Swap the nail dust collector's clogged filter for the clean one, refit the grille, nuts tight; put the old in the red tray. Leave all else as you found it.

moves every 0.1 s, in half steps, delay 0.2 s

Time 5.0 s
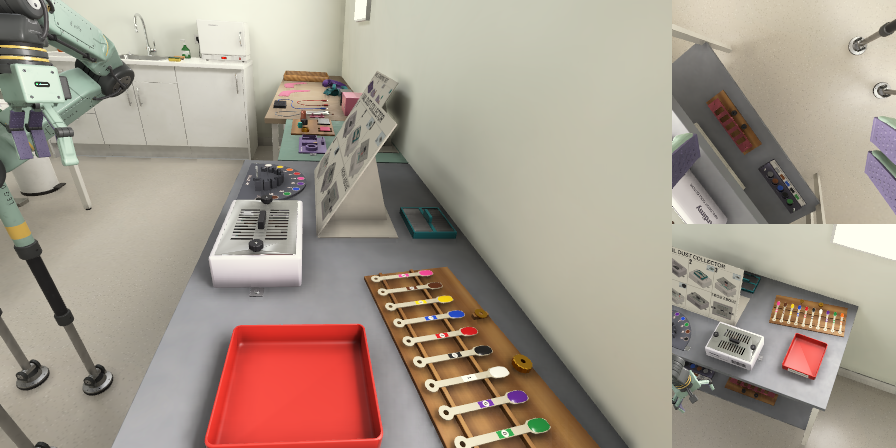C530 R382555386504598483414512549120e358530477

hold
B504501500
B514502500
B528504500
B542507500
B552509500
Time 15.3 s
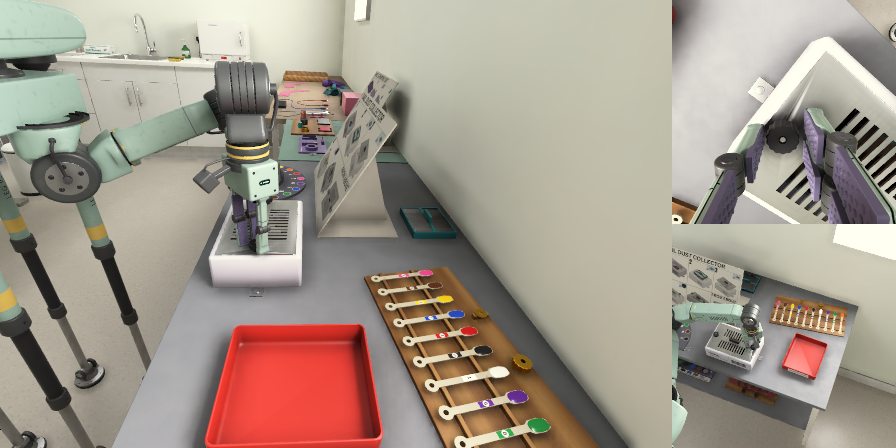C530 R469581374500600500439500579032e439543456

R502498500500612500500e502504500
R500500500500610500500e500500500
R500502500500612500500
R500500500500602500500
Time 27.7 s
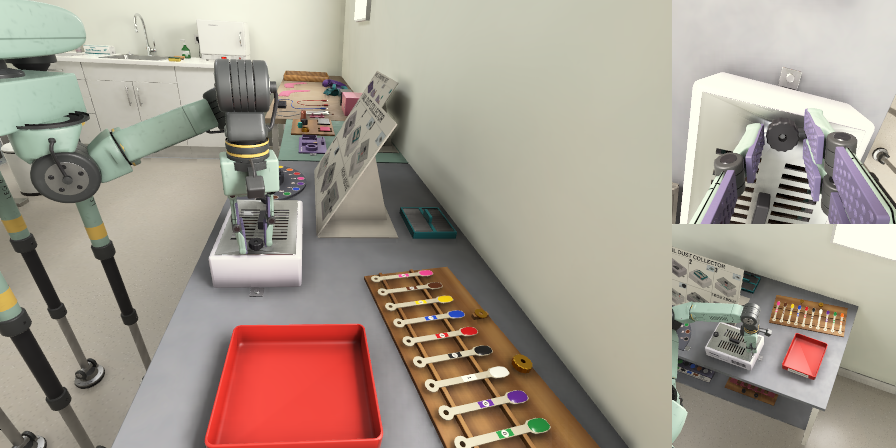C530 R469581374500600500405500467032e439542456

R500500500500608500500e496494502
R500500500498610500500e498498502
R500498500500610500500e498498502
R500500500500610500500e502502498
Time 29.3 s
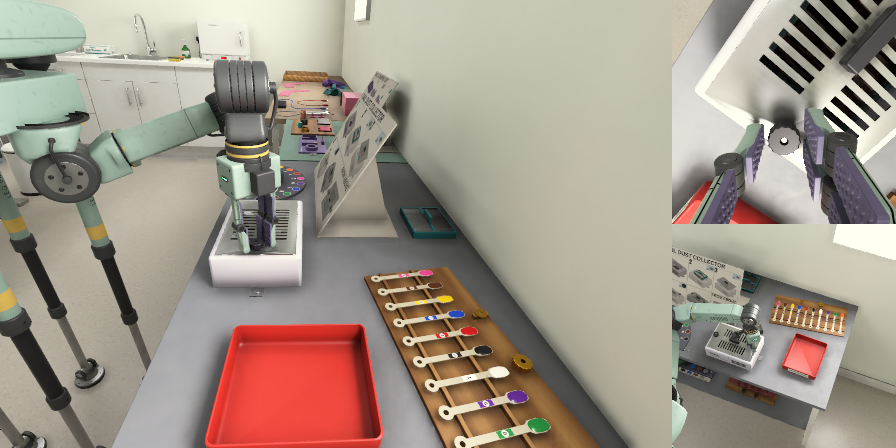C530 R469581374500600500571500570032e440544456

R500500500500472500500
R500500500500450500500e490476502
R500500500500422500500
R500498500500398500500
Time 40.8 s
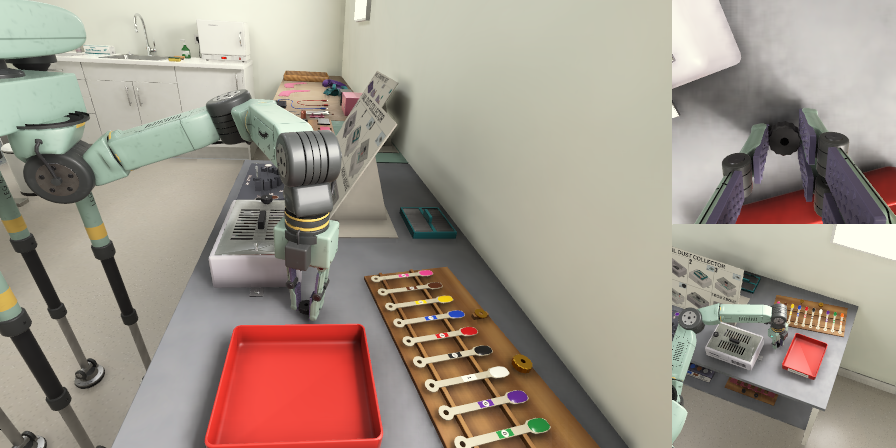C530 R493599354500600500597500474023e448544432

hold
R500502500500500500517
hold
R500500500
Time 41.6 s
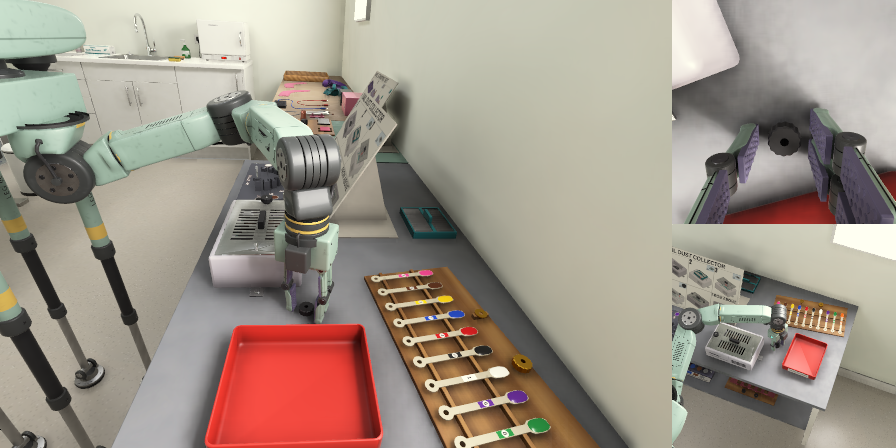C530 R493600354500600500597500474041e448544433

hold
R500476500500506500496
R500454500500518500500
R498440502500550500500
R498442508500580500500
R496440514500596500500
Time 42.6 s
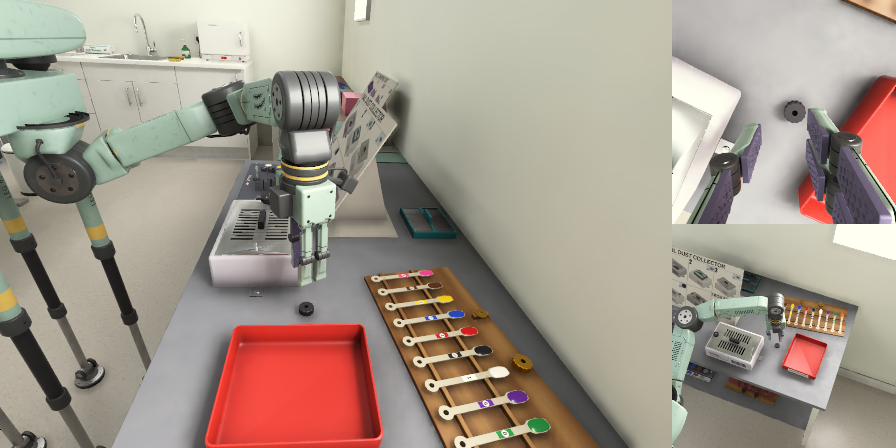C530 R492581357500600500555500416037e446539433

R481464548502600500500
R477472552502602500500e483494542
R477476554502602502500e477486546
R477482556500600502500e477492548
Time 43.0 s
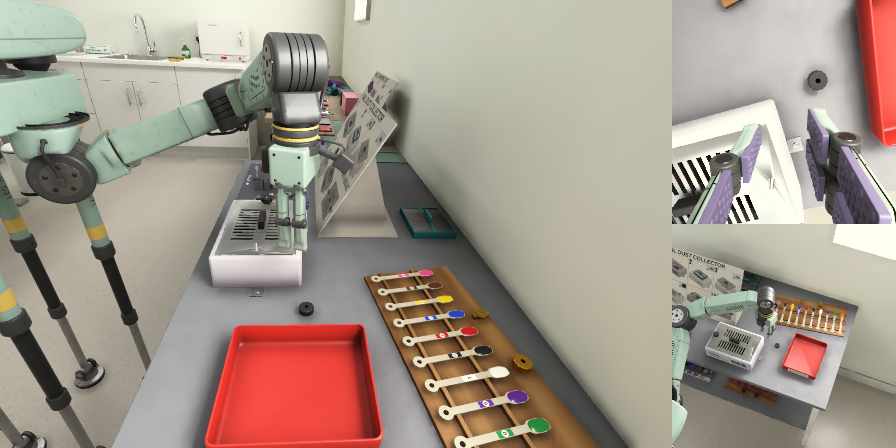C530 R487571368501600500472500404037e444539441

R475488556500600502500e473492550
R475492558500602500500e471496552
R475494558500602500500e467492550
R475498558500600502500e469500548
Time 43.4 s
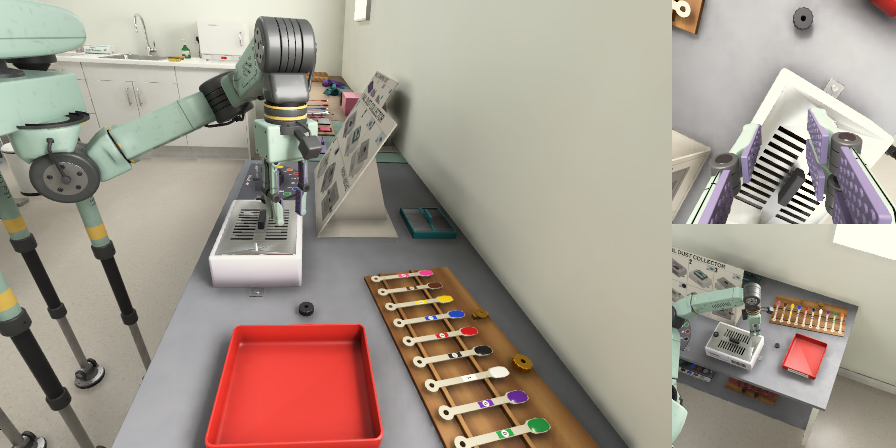C530 R483568379500600500419500442037e439537452

R475502558502600502500e467502548
R475504558502604500500e463500551
R475506556500600500500e463506549
R475510558500602502500e459504549
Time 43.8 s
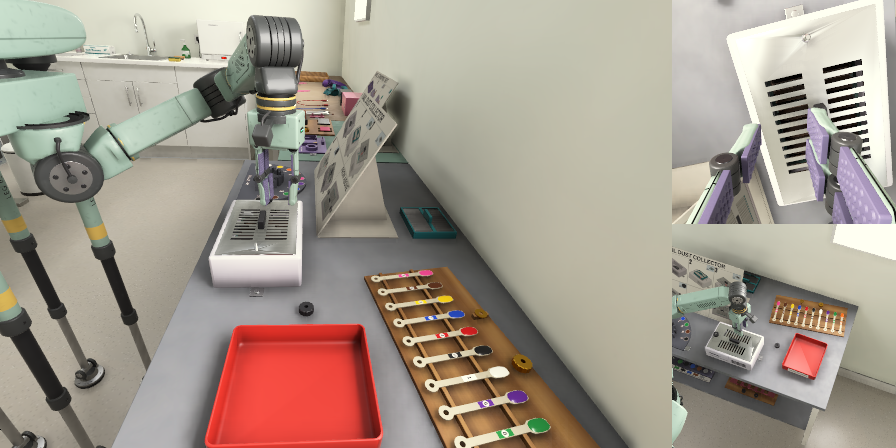C530 R477567393500600500403500523037e431537463

R475512558500602502500e453498547
R475512556500602500500e457504543
R477516556500602500500e455508543
R477520556502602500500e453506541
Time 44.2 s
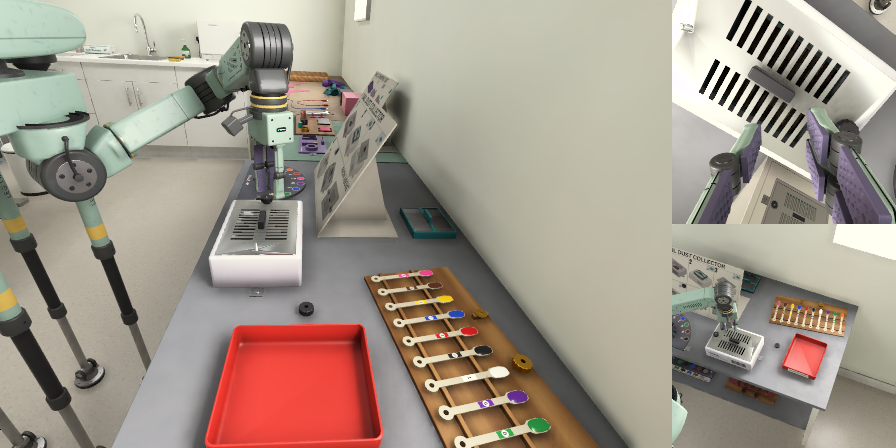C530 R472569404500600500439500579037e422537474

R477524552502596500500e459514537
R483528540500586502500e464514531
R488532528500568502500e472508520
R494532514502536500500e486510512
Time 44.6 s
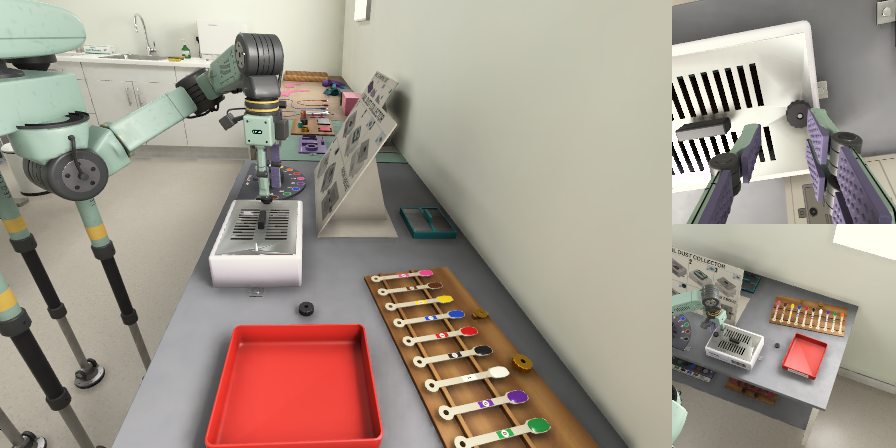C530 R466574417501600500518500598037e412540483

R498532504502512500500e496512508
R500522500
hold
hold
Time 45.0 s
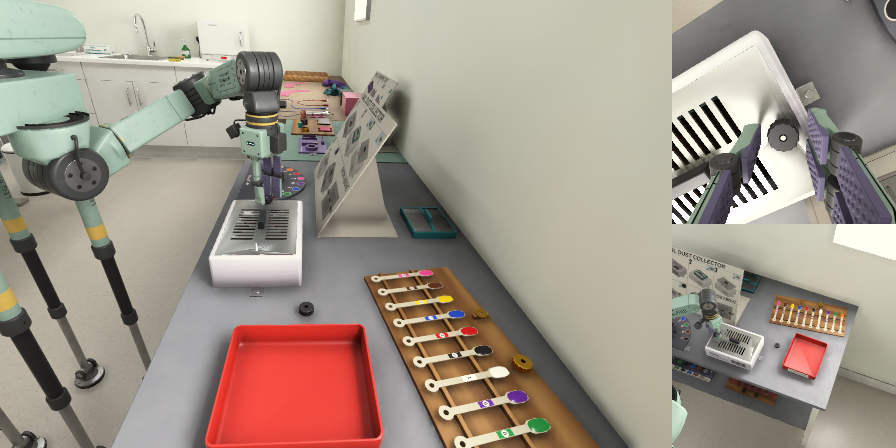C530 R465581420500600500540500592037e409542487

hold
R500500500500496500478
R500500500500490500500
R500500500500472500500
R500500500500450500500
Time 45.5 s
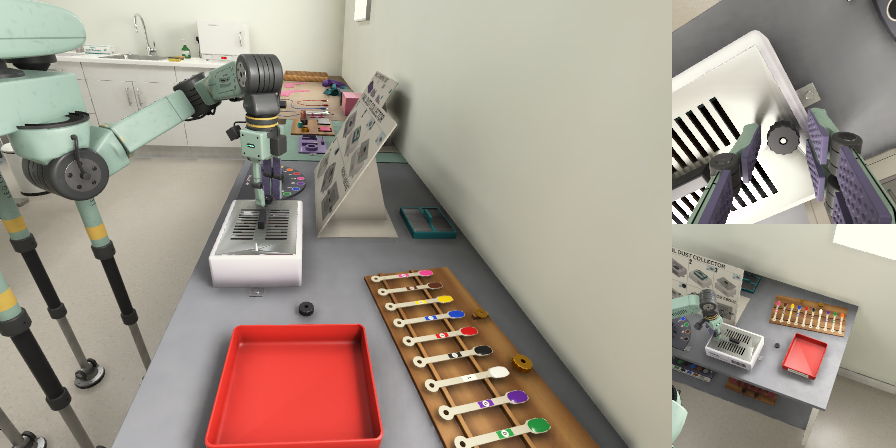C530 R465581420500600500539500592036e409543487

R500500500500422500500
R500500500500400500500
R500500500500390500500
R500500500500390500500e488478496
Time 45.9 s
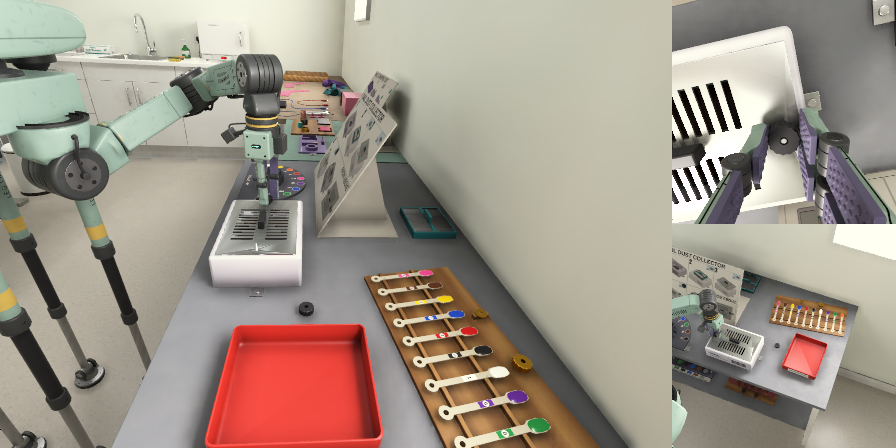C530 R465582420500600500513500599024e407539486

R500500502500388500500e498498500
R500500502500390500500e498498500
R500500502500388500500e502504500
R500500502500388500500e500500500
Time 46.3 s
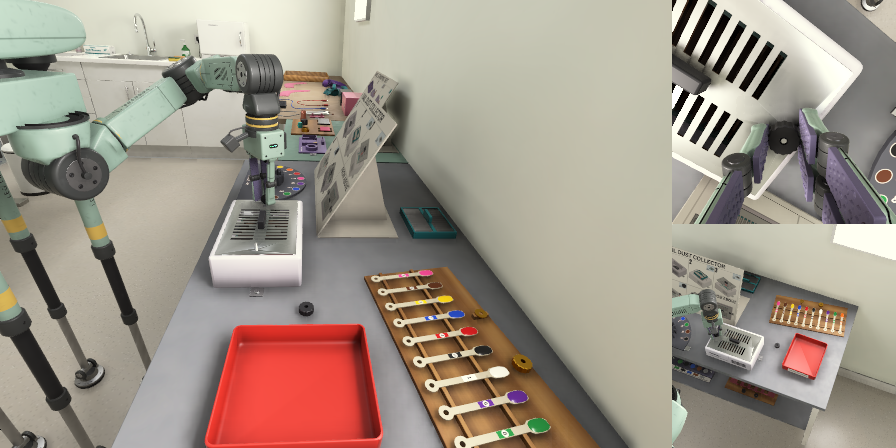C530 R465581420500600500429500571024e404534486

R500500502500388500500e500500500
R500500502500388500500e500504502
R500500502500388500500e500500500
R500500502500388500500e502504500
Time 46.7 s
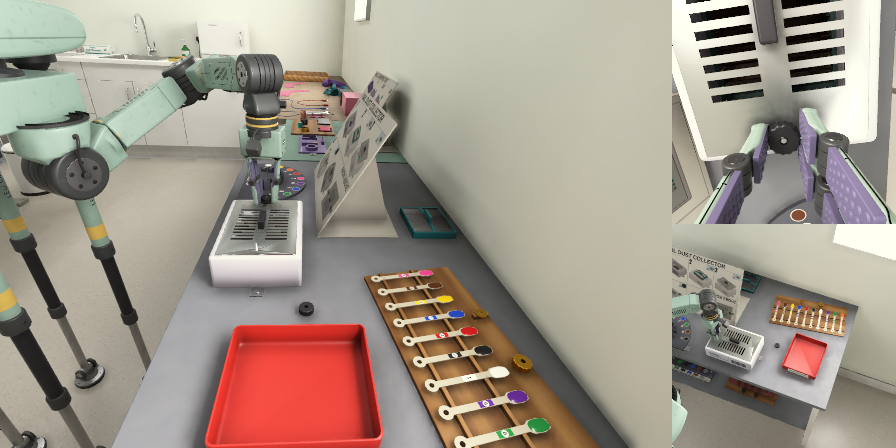C530 R465581420500600500400500495024e404534485

R498500502500388500500e500500500
R498500502500390500500e500500500
R498500502500390500500e502504500
R498500502500390502500e500498498
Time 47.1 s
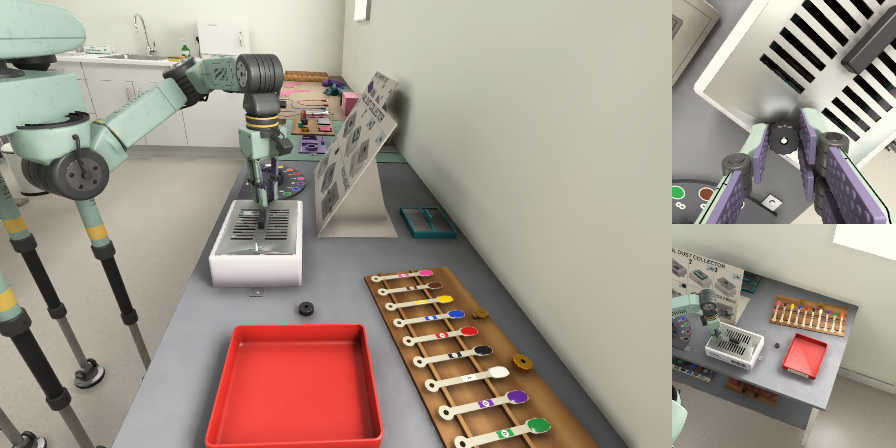C530 R465581420500600500437500422024e404534486

R498500502500390502500e498496498
R498500500500390502500e496492498
R498500500500388502500e502502500
R498500500500390500500e500500500
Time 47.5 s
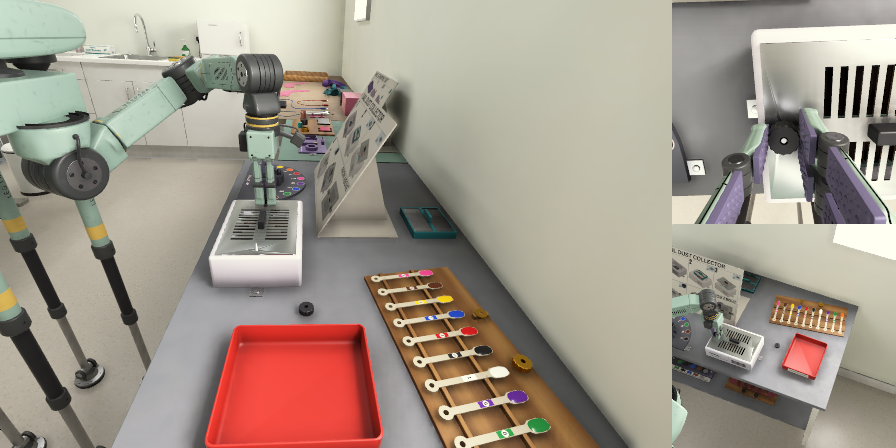C530 R465581420500600500515500401024e404534486

R498500500500388502500e502502500
R498500500500388502500e502502500
R498500500500388500500e498496500
R498500500500396500500
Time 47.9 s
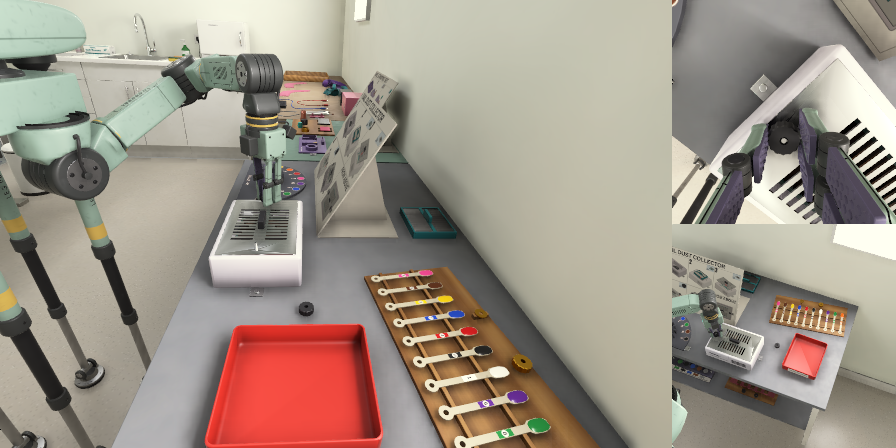C530 R465581420500600500583500445024e404533485

R498500500500436502500
hold
hold
R498500500500500500500
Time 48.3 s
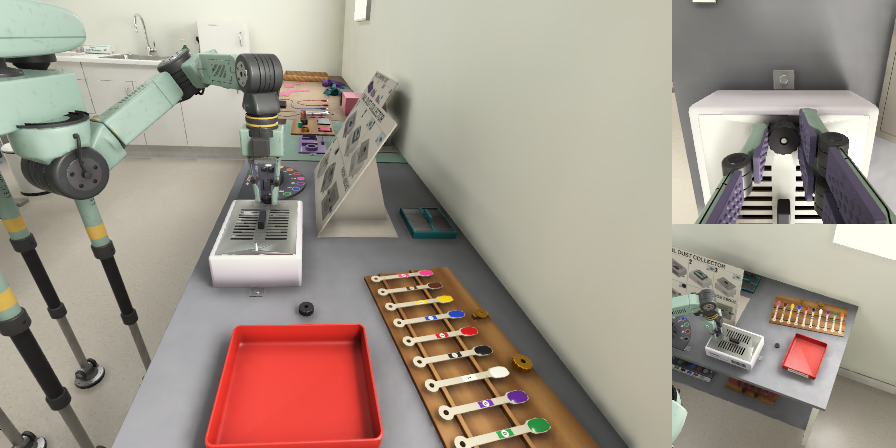C530 R465581420500600500599500511024e402530485

hold
hold
R498500500500528502510
R498500500500558500508e516532508
R498500500500586500500
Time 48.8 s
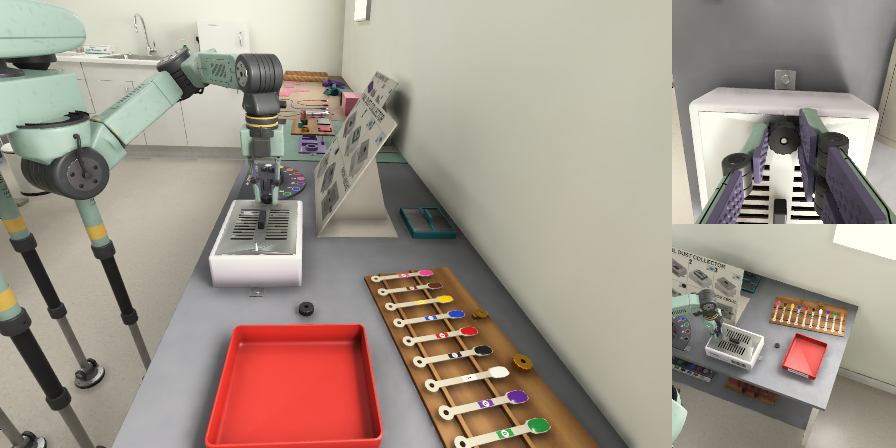C530 R465581420500600500599500511024e402529485

R500500500500602500500
R502500500500608500500
R500500500500610500500
R500500498500610500500e510516500
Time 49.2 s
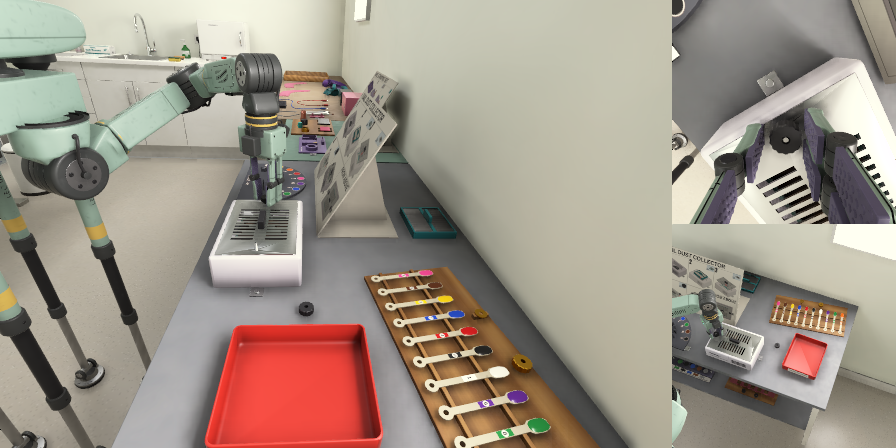C530 R465581420500600500584500446032e406537487

R500500498500610500500e500496498
R500500500500612500500e500496498
R500500502500610500500e500500500
R500500500500610500500e502504500
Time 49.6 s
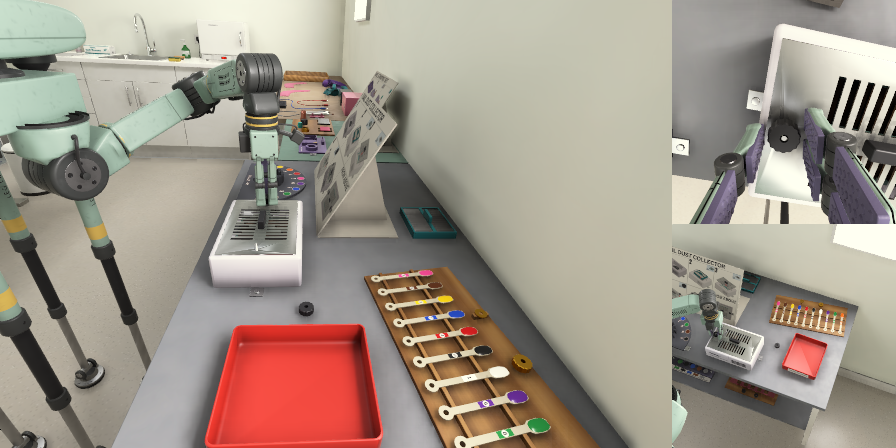C530 R465581420500600500527500404032e408542487

R500500500500612500500e498496500
R500500500500612500500e502504500
R500500500500612500500e498496500
R500502500500610500500e498498500
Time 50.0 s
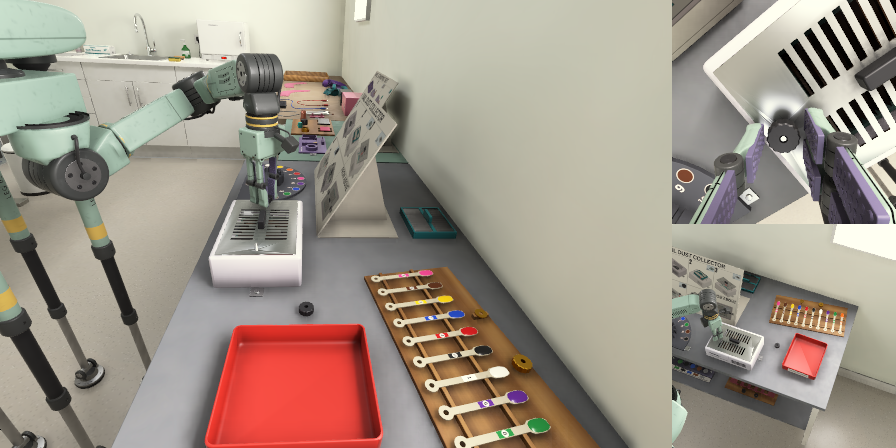C530 R465581420500600500448500415032e408542487

R500500500500608500500e498496500
R500500500498610500500e502506502
R500500500500610500500e500502502
R500500500500612500500e496494500
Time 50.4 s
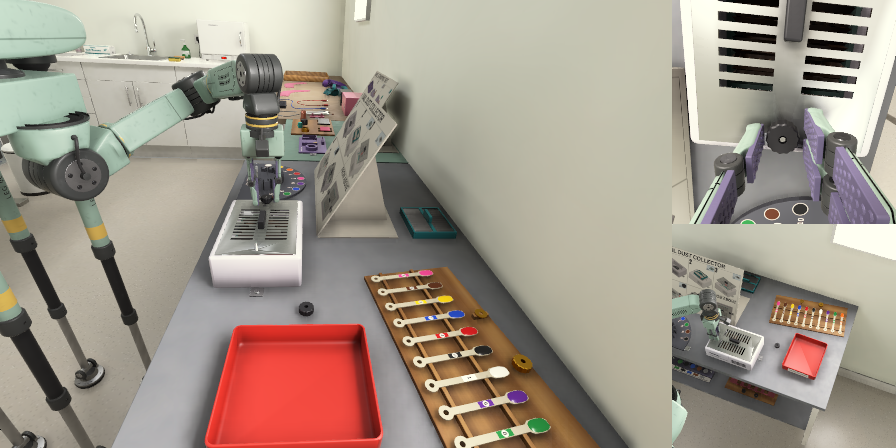C530 R465581420500600500400500492032e408542487

R500500500500610500500e498498500
R500500500500612500500e500500500
R500500500500610500500e504506500
R500500500500610500500e502502500
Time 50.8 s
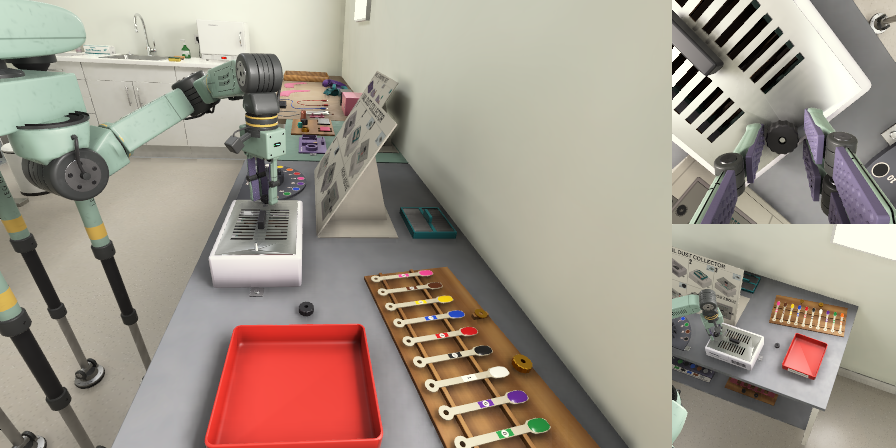C530 R465581420500600500427500569032e408542487

R500500500500612500500e502504500
R500500500500612500500e496494500
R500500500500602500500e500500500
R500500500500562500500
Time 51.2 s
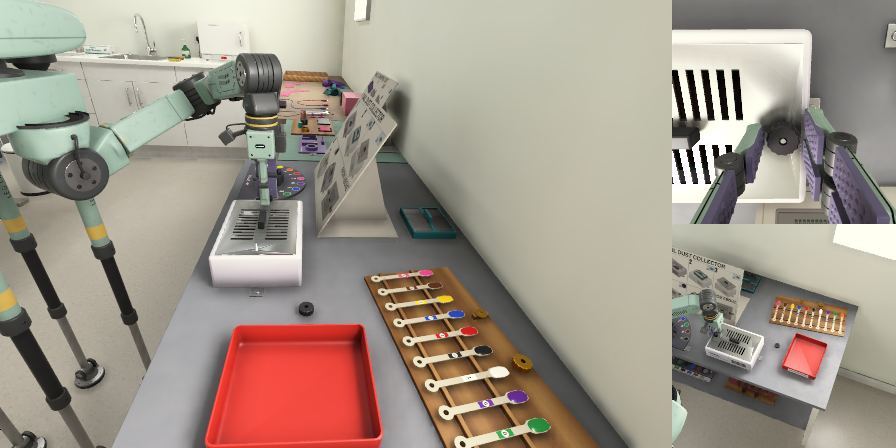C530 R465581420500600500503500600032e408543487

R500500500500522500500
hold
R500500500500500500500
hold
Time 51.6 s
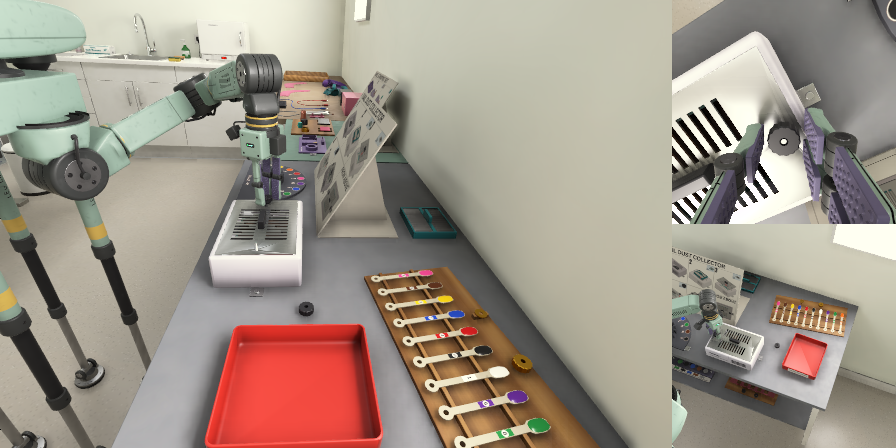C530 R465581420500600500540500592032e409543487

R502500500500498500483
R500500500500496500500
R500500500500490500500
R500500502500472500500
R500500502500450500500
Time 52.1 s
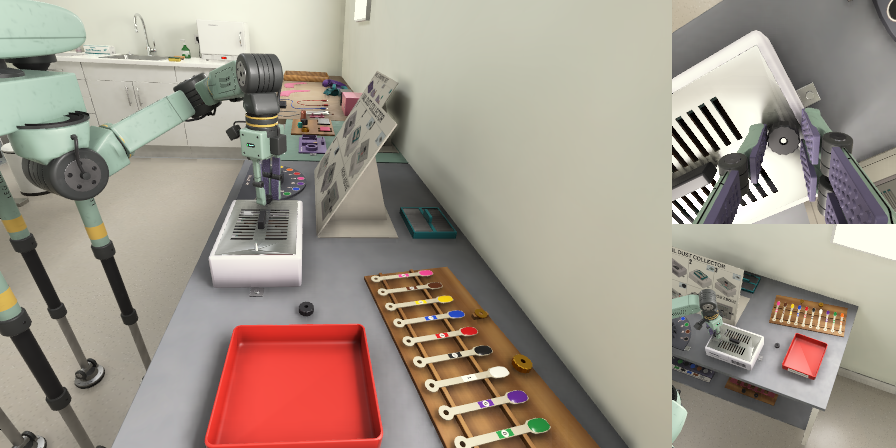C530 R465581420500600500539500592025e409543487

R500500502500422500500
R500500502500398500500e476452492
R500500502500390500500
R500500502500390500500e490478494
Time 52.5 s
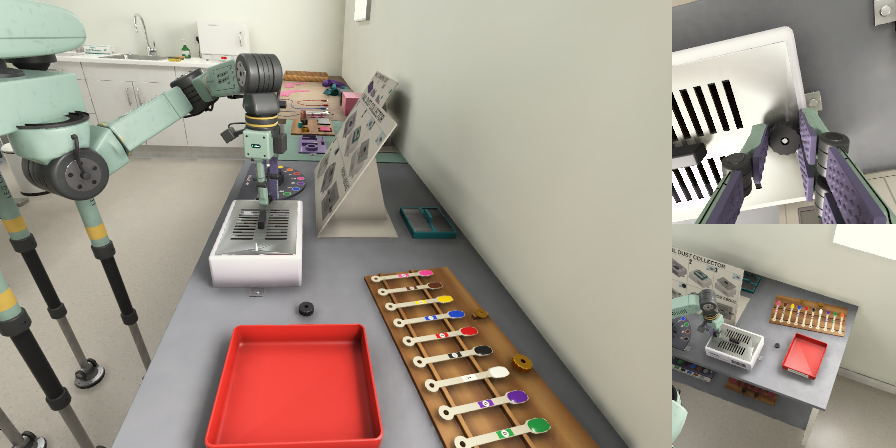C530 R465581420500600500503500600024e407539487

R500500502500386502500e502502500
R500500502500386502500e500500500
R498500502502390500500e500500500
R498500502502390500500e500500500
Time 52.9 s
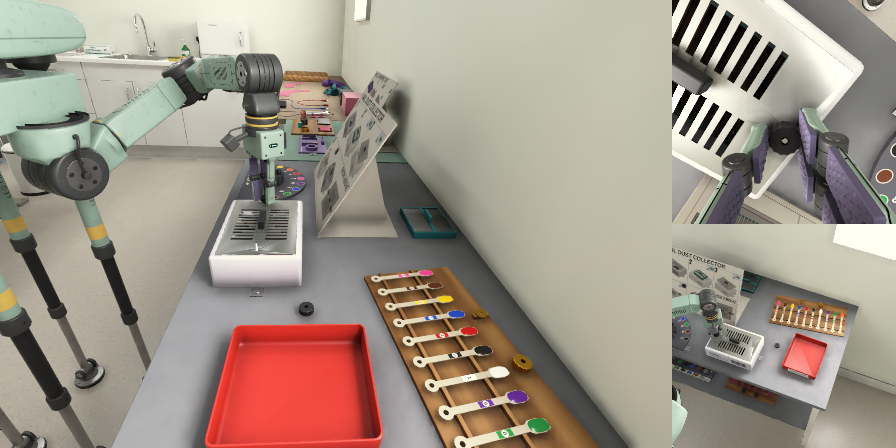C530 R465581420500600499428500570024e404534486

R498500502500388502500e500500500
R498500502500386502500e500502502
R498500502500386502500e498498500
R496500502500386502500e500504502
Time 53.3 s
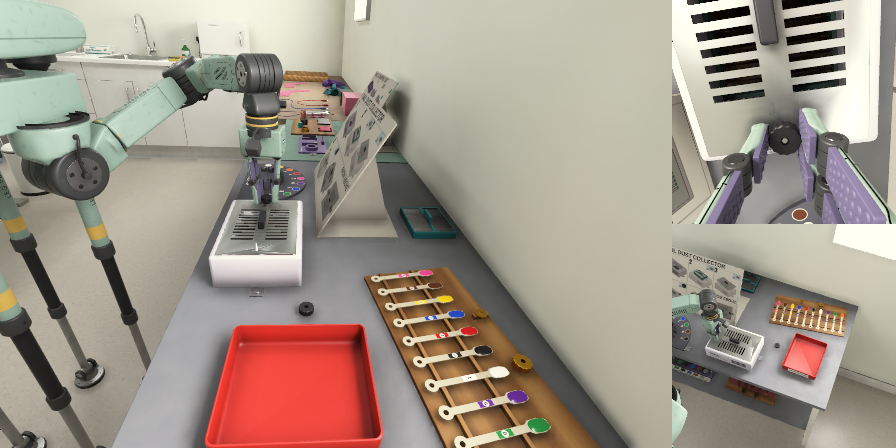C530 R465581420500600500400500495024e404534485

R496500502500390502500e500500500
R496500500500390502500e500500500
R496500500500388502500e502504500
R496500500500388502500e500500500
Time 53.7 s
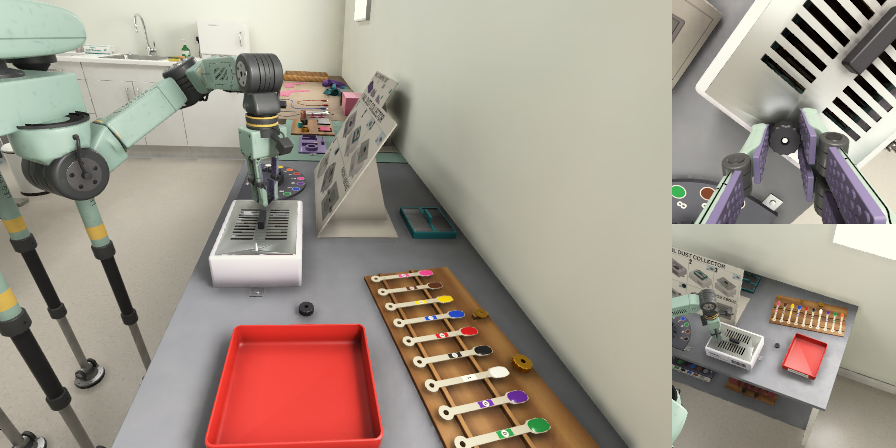C530 R465581420501600500437500422024e404534486

R496500500500386502500e502504502
R498500500500388502500e500500500
R498500500500386500500e500500500
R498500500500388500500e496494500
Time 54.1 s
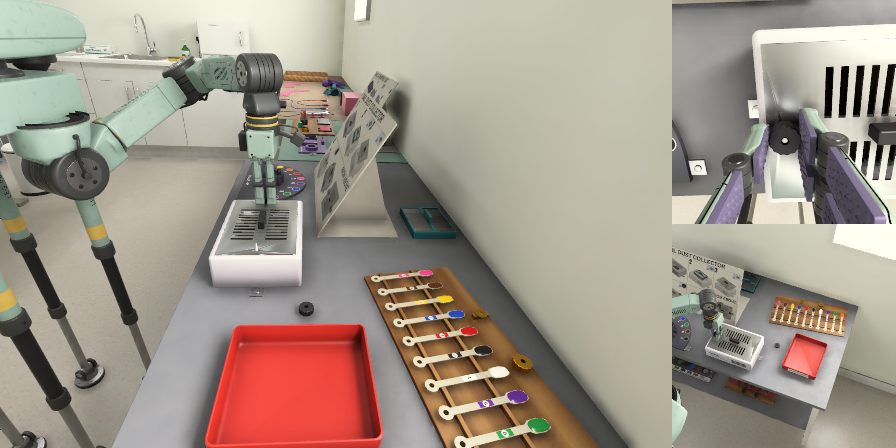C530 R465581420500600500514500401024e404534486

R498500498500392500500e496494500
R498500498500390500500e500502500
R500500500500390500500e498498500
R500500500498396500500
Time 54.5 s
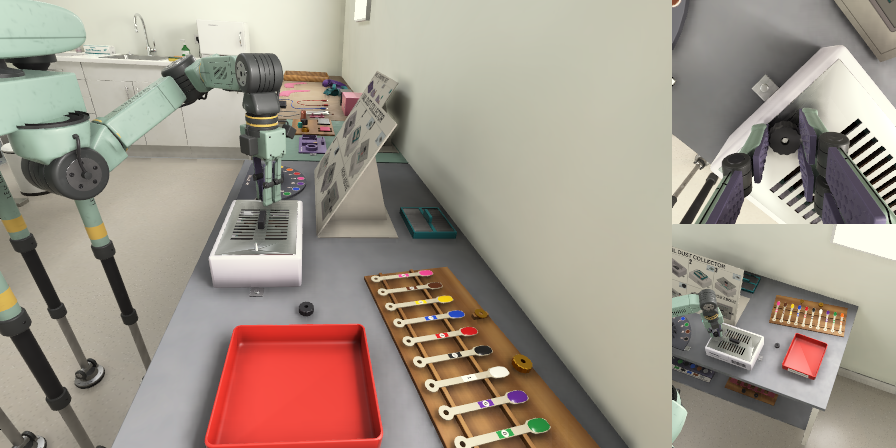C530 R465581420500600500584500445024e404533485

R500500500500436500500
R500500500500476500500
hold
hold
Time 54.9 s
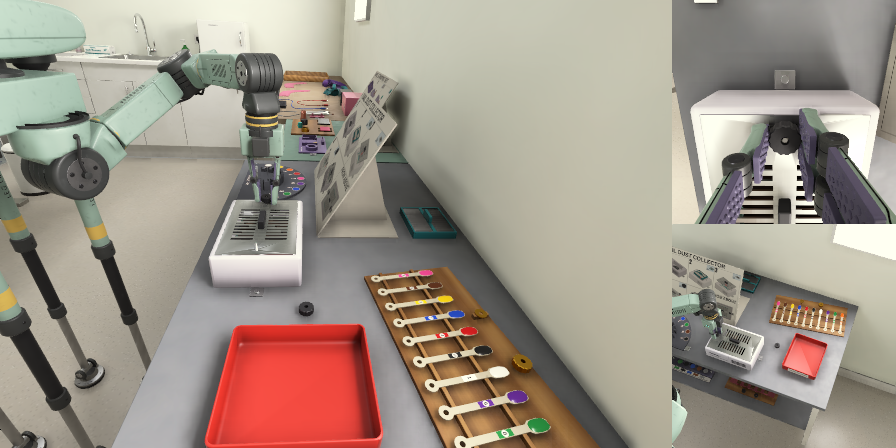C530 R465581420500600500599500511024e402530484

R500500500500528500510
R500500500500558500508
R500500500500584500500
R500500500500602500500e526550510
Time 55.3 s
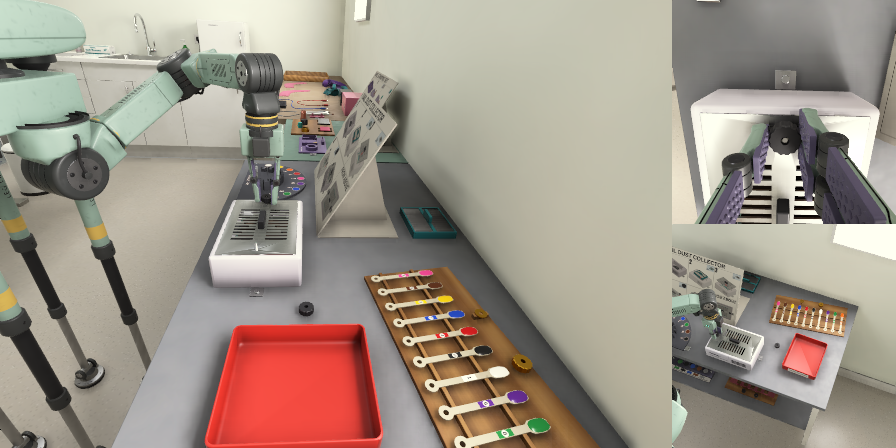C530 R465581420500600500600500505024e403530485

R500500500500608500500
R500500500500612500500
R500500500500610500500e508514500
R500502500500610500500e498492498
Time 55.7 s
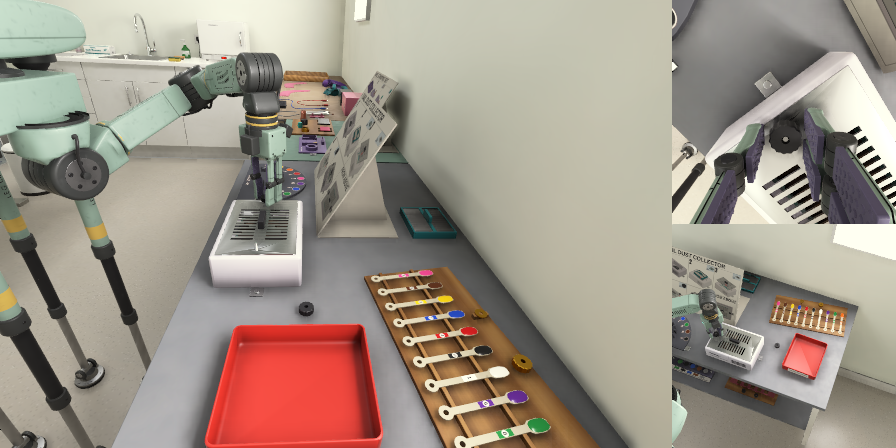C530 R465581420500600500579500438032e407540487

R500500500500610500500e498496500
R500500500500610500500e500500500
R500500500500610500500e502504500
R500500500500612500500e498496500
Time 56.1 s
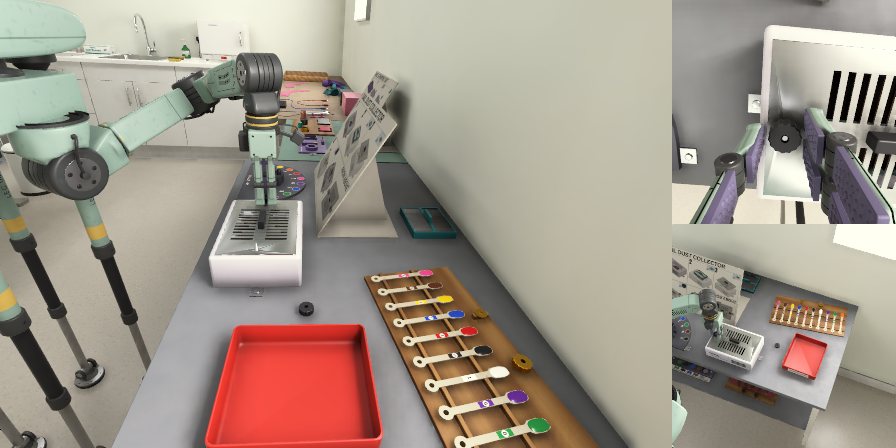C530 R465581420500600500507500400032e408542487

R500500500500612500500e502504500
R500500500500610500500e498498500
R500500500500612500500e498498500
R500500500500610500500e498496500
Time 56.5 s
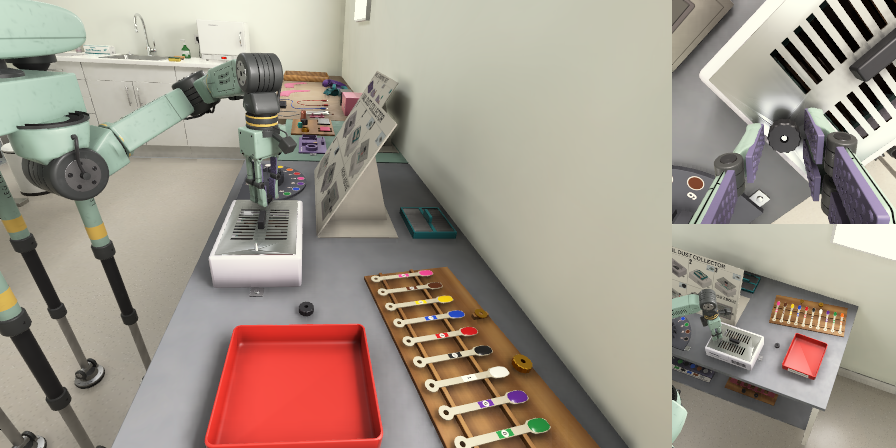C530 R465581420500600500439500421032e408542487

R500500500500612500500e502506502
R500500500500610500500e502502500
R500500500500610500500e496494500
R500500500500610500500e498498500
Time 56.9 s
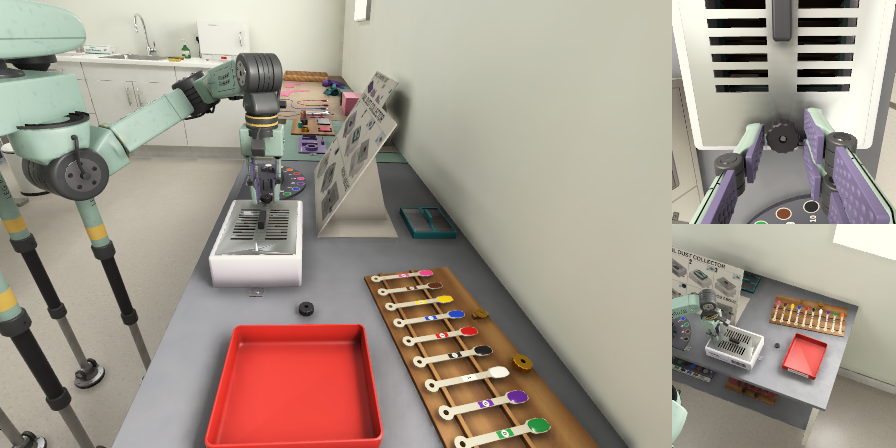C530 R465581420500600500400500503032e408542487

R500500500500610500500e500500500
R500500500500610500500e502504500
R500500500500612500500e498496500
R500500500500610500500e502504500
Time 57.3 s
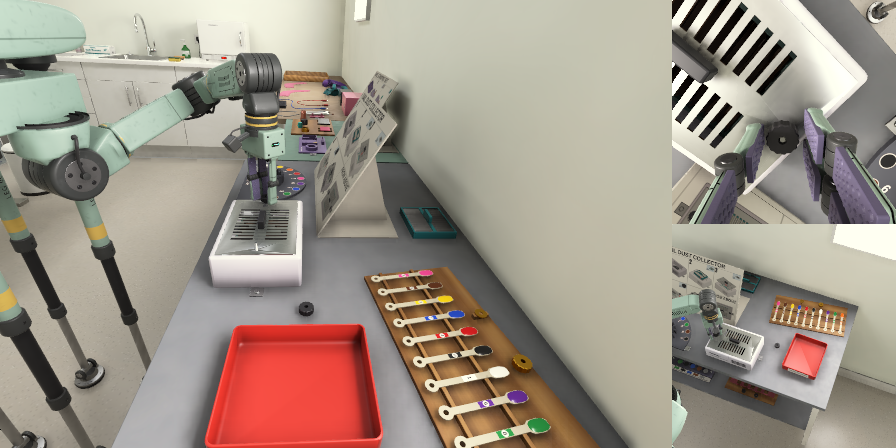C530 R465581420500600500434500575032e408542487

R500500500500610500500e500500500
R500500500500604500500e502504500
R500500500500564500500
hold
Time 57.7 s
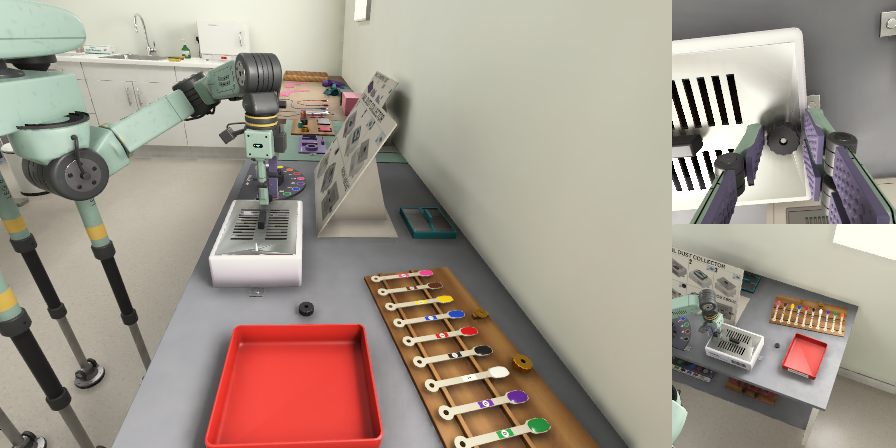C530 R465581420500600500513500599032e408542487

hold
hold
R500498500500496500483
R500500500500490500500
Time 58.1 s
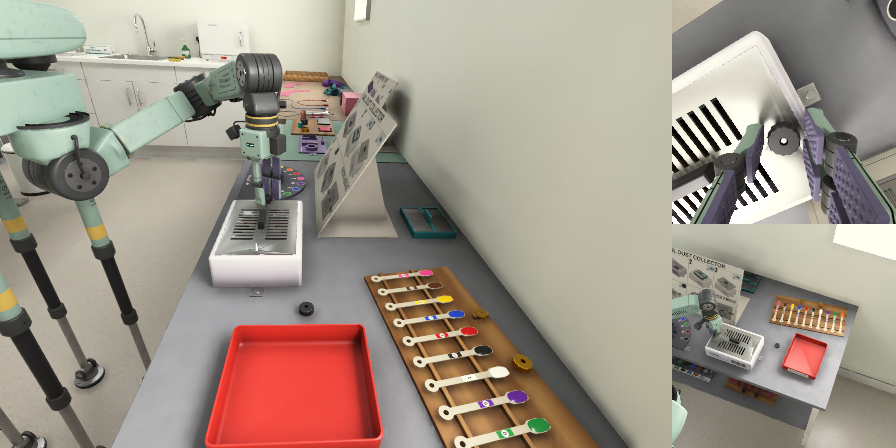C530 R465581420500600500540500592032e409543487

R500500500500472500500
R500500500500450500500
R500500500500422500500
R500500500500400500500e478450490
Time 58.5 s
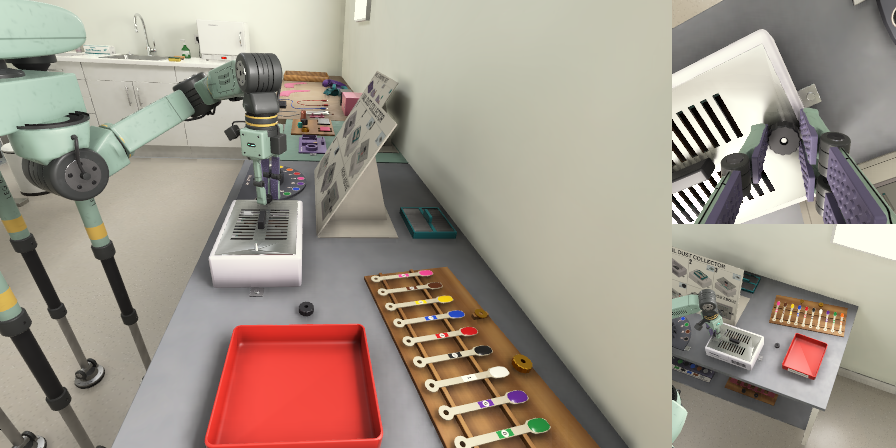C530 R465581420500600500530500595025e408542487

R500498500500390502500e478452490
R500498500500388502500e490478494
R500498502500390500500e500500500
R500498502500390500500e500498500
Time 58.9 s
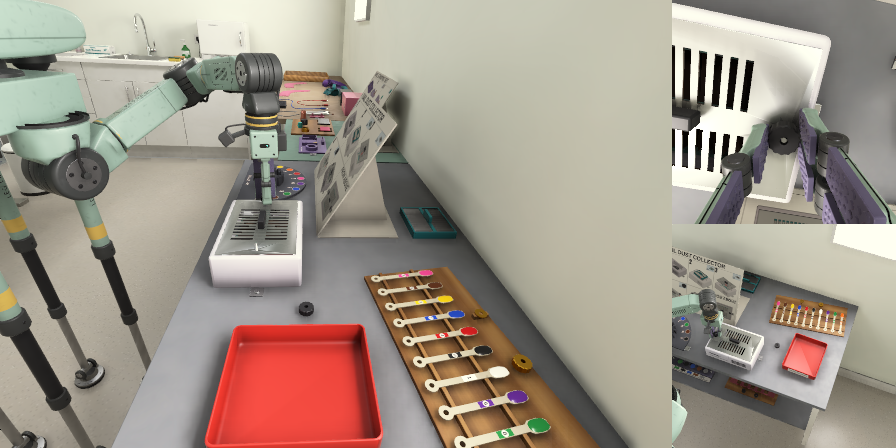C530 R465581420500600500473500596024e404534486

R500498502500388500500e502502500
R500498502500390500500e500500498
R500498502500390500500e500500500
R498498502500390500500e502502500
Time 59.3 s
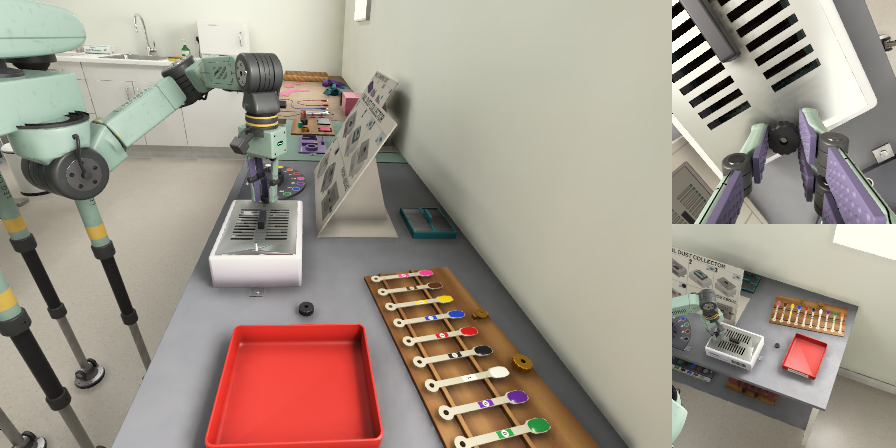C530 R465581420500600500406500535024e404534486

R498498502500392502500e500496498
R498496502500392502500e502502500
R498496502500388502500e500500500
R498496502500390502500e500500500
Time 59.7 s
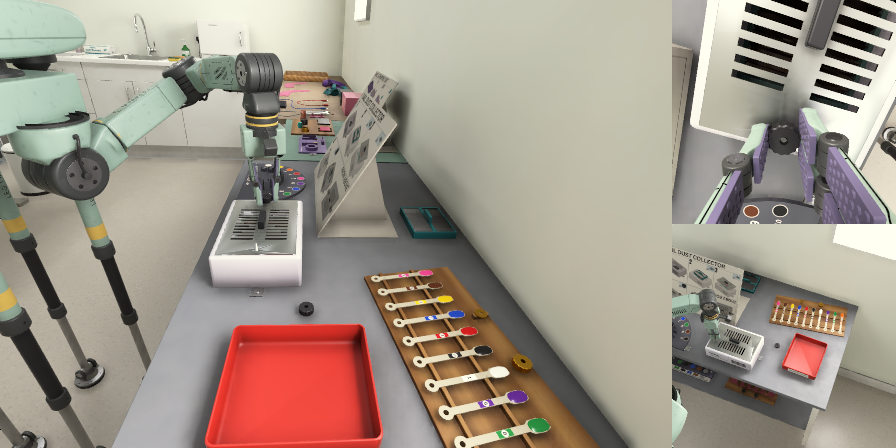C530 R465581420500600500411500454024e404533485

R498496502500390502500e502502500
R498496502500390502500e498498500
R498496502500388500500e502502500
R498496500500390500500e500500500
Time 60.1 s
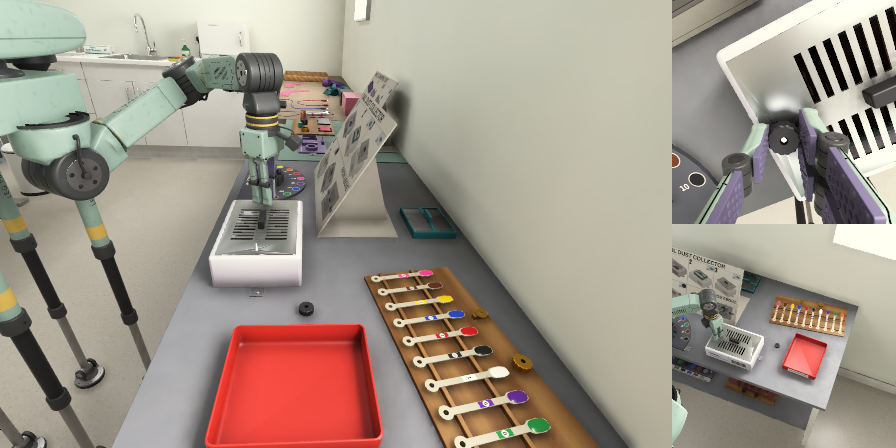C530 R465581420500600500474500403024e404534485

R498496500500390500500e500498500
R498496500500388500500e500502500
R498494500500388502500e498494498
R498494500500390502500e502502500
